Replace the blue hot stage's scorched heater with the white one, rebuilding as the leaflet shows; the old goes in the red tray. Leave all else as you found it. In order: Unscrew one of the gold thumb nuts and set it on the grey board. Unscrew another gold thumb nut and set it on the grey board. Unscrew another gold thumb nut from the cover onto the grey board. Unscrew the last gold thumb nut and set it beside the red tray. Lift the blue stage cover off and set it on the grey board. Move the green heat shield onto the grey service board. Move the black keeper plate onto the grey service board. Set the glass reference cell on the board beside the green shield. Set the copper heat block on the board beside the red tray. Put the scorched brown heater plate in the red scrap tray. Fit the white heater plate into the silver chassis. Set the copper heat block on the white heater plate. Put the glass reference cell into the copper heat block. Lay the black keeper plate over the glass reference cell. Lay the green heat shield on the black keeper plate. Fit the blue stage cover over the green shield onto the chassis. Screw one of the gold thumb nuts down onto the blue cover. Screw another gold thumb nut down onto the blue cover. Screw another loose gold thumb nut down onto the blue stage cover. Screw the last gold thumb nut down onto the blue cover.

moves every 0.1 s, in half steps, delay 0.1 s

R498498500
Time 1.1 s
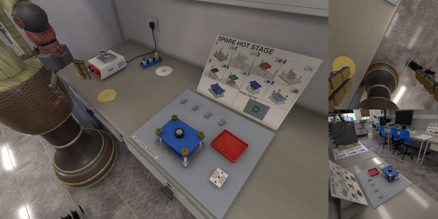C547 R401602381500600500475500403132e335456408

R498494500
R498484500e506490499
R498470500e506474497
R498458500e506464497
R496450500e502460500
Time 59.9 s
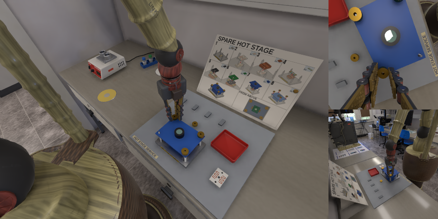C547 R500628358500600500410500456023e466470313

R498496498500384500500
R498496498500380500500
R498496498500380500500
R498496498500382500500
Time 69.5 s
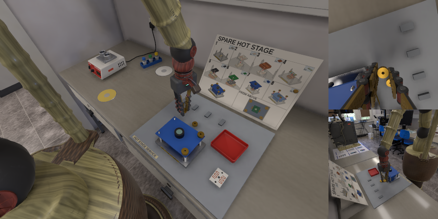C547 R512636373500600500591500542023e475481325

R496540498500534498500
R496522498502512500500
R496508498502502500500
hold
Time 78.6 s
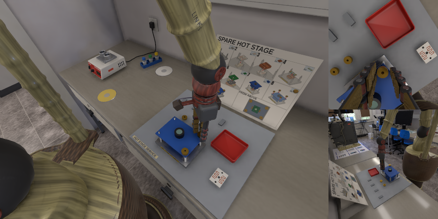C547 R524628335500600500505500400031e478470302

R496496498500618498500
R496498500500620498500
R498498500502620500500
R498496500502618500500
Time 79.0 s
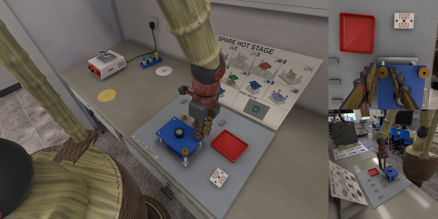C547 R524628335500600500425500434031e478470302

R498496500500610500500
R496496500500568500500
R498496498500524500500
R498496498
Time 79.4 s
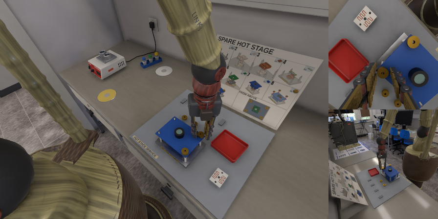C547 R524628335500600500400500501031e478470302

hold
R496498500500500498489
R498498500500498498500
R498496498500494500500
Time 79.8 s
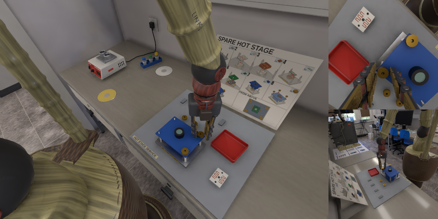C547 R524628335500600500400500503031e478470302

R498496498500490500500
R498496498500488500500
R496496498500478500500
R498496498500464500500
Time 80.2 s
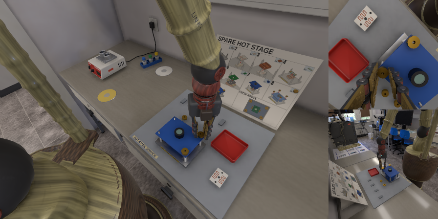C547 R524628335500600500400500496023e478470302

R498496498500432500500
R498496498500400500500
R498496498500384500500
R498496498500380500500
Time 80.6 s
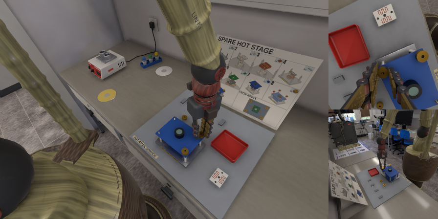C547 R524628335500600500414500450023e478470302

R498496498500380500500
R498496498500382500500
R498496498500382500500
R498496498500382500500
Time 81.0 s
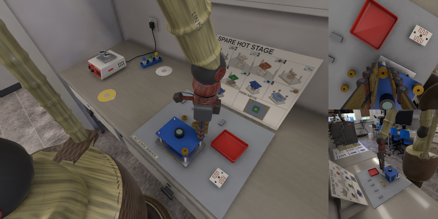C547 R524628335500600500485500401023e478470302

R496496498500382500500
R496496498500382500500
R496496498500380500500
R496496498498380500500
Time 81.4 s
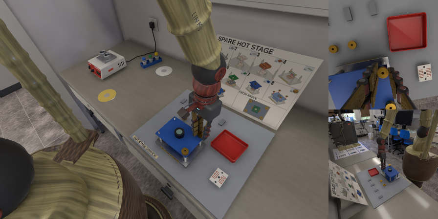C547 R524628335500600501567500426023e478470302

R496496498498382500500
R496496498500382500500
R496496498500380500500
R496496498498380500500
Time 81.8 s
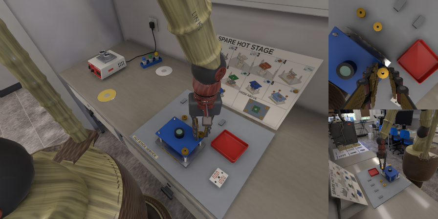C547 R524628335500600500600500506023e478470302

R496496498498382500500
R496496498500382500500
R496498498500382500500
R496498498500382500500
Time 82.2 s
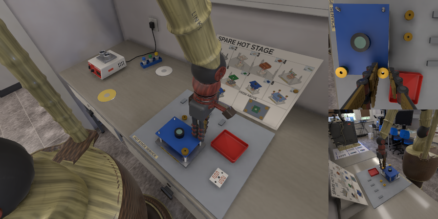C547 R524628335500600500558500582023e478470302

R496498498500380500500
R496498498498388500500
R496498498498430500500
R498498498500476500500
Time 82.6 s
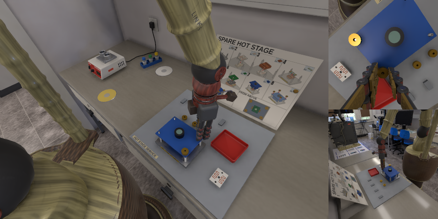C547 R524628335500600500474500597023e478470302

hold
hold
R498498498500502500508
R498498498500508500500
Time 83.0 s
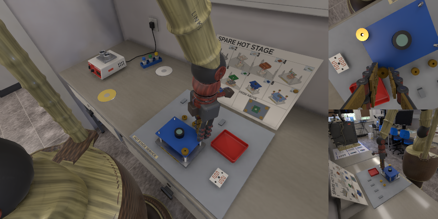C547 R524628335500600500464500593023e478470302

R498498498500524500500
R498496498500544500500
R498496500500576498500
R498496500500604498500
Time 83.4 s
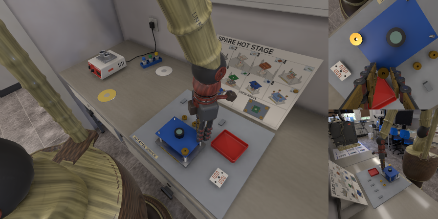C547 R524628335500600500489500599031e478470302

R498496500500616500500
R498496498500618500500
R498496498500618500500
R498498498500618500500
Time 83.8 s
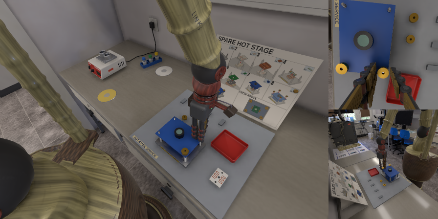C547 R524628335500600500568500573031e478470302

R498496498500618500500
R498496498500620500500
R498496498500620498500
R498498498500618498500
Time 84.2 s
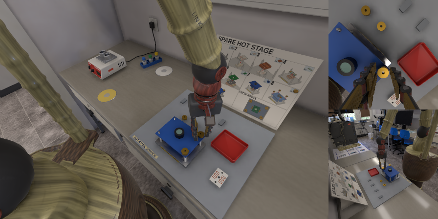C547 R524628335500600500600500492031e478470302

R496498498500618500500
R498496498500618500500
R498496500500618500500
R496496500500618500500
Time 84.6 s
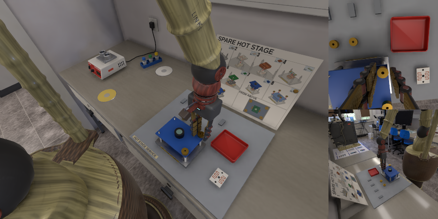C547 R524628335500600500557500418031e478470302

R496496498500618500500
R496496498500618500500
R498496498502618498500
R498498500500618498500
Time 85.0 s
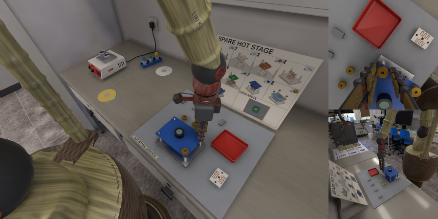C547 R524628335500600500472500404031e478470302

R496498500500620500500
R496496500500620500500
R498496500500618500500
R498496500500610500500
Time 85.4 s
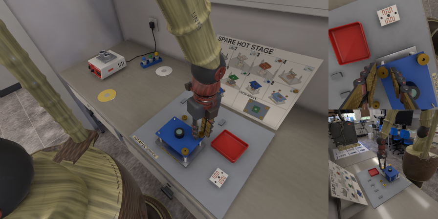C547 R524628335500600500408500462031e478470302

R498496498500568498500
R496496498500524498500
hold
hold
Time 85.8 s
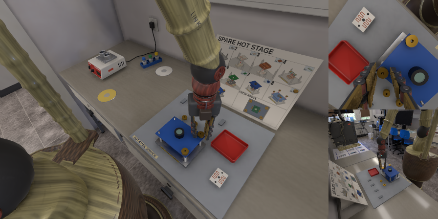C547 R524628335500600500400500503031e477470302

R500498500500498500489
R500498500500494500500
R498496498500490500500
R496496498502486500500
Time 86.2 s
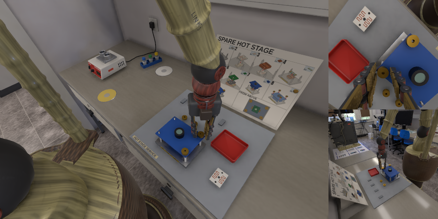C547 R524628335500600500400500500031e478470302

R496496498502478500500
R498496498500466500500
R496496498498432500500
R496496498500398500500
